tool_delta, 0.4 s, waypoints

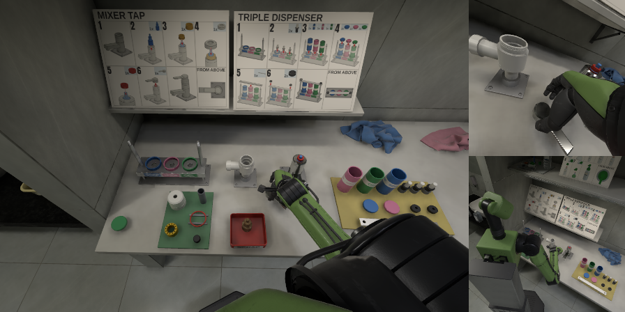R 141 747 408, -18 98 6, 28 -1 96, 58, tips 15 10 124, 24 84 125, 6 83 125, -10 40 66. Base. Head -25 53. Camera 787, 0 80 60, 100 0 0

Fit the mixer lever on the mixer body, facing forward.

R496499517500503501501t500500500i500500500m500500500r500500500 B500500500
